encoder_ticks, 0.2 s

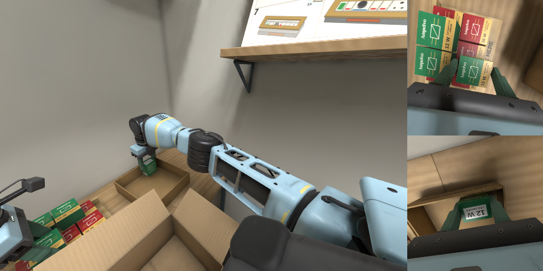R joints 117 16 -81 27 81 -86 1, 725 -287 61, 10 1 -99, 17 -98 1, 53. L joints 133 22 -106 84 -71 64 -26, 580 42 96, 9 -30 -95, -99 -12 -5, 69. Torso joints 383. Base. Camera 184 -69 467, 59 -68 -44, -75 -66 0
3381,2233,1122,2359,2973,1064,2058,53,3557,2302,846,3007,1240,2771,1755,69,383,0,0,2048

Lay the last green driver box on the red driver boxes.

3412,2222,1132,2338,2969,1031,2047,43,3590,2315,819,3083,1151,2717,1827,69,383,0,0,2048
